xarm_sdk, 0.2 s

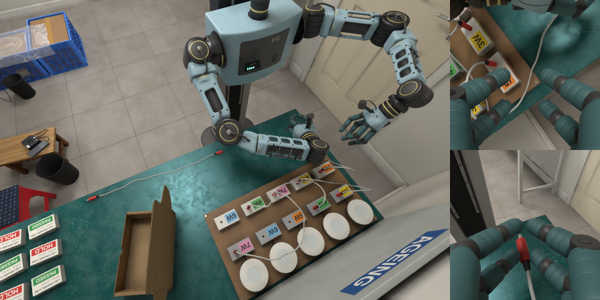R 325 90 87, -82 38 -43, 41 91 4, 2, tips 19 -9 131, 19 9 131, -19 12 132, -19 -12 132. L 497 166 159, -10 -50 -86, -76 59 -26, 28, tips 19 22 131, 19 -22 131, -19 -22 131, -19 23 131. Base. Camera 659 -432 816, -41 22 -88, 45 90 2
right.set_servo_cartesian([324.8, 89.8, 86.8, 175.1, -64.7, 160.4])
right.set_gripper_position(16)
right.move_thumb(18.6, -9.3, 130.9)
right.move_index(18.6, 9.0, 131.0)
right.move_middle(-18.6, 11.7, 132.3)
right.move_ring(-18.6, -12.5, 132.2)
left.set_servo_cartesian([497.3, 166.1, 159.0, -163.5, -25.9, -135.1])
left.set_gripper_position(212)
left.move_thumb(18.6, 22.3, 131.3)
left.move_index(18.6, -21.8, 131.1)
left.move_middle(-18.6, -22.1, 131.1)
left.move_ring(-18.6, 22.6, 131.4)
base.move(0.0, 0.0, 0.0)

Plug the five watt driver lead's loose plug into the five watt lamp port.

right.set_servo_cartesian([358.8, 57.3, 122.8, 168.0, -54.0, 169.0])
right.set_gripper_position(17)
right.move_thumb(18.6, -9.4, 130.9)
right.move_index(18.6, 9.2, 131.0)
right.move_middle(-18.6, 2.7, 129.3)
right.move_ring(-18.6, -2.5, 128.2)
left.set_servo_cartesian([497.4, 165.9, 159.0, -163.5, -25.9, -135.1])
left.move_thumb(18.6, 22.4, 131.2)
left.move_index(18.6, -22.4, 131.5)
left.move_middle(-18.6, -22.0, 131.1)
left.move_ring(-18.6, 23.0, 131.1)
base.move(0.0, -0.1, 0.0)
